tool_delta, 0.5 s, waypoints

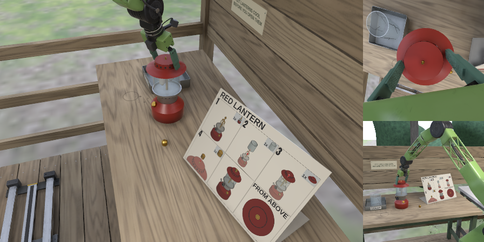R -59 538 953, 22 94 26, 75 0 -66, 103. Camera 800, 0 66 75, 100 0 0

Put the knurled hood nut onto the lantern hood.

R511500465500500500501
